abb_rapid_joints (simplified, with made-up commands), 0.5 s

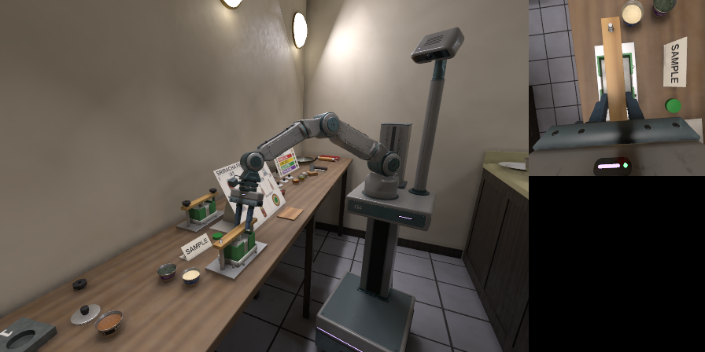R joints 34 56 12 59 2 50 -38, 724 -303 116, 33 5 -94, 15 -99 -1, 31. Torso joints 565. Base. Camera 1310 233 516, -77 -58 -27, -60 80 -1
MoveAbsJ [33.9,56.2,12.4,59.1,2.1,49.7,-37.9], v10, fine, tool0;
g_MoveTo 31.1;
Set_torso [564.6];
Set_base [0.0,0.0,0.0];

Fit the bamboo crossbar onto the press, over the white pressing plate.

MoveAbsJ [33.9,56.1,12.3,59.4,2.1,49.2,-38.0], v10, fine, tool0;
g_MoveTo 17.8;
Set_base [-0.2,0.0,0.0];
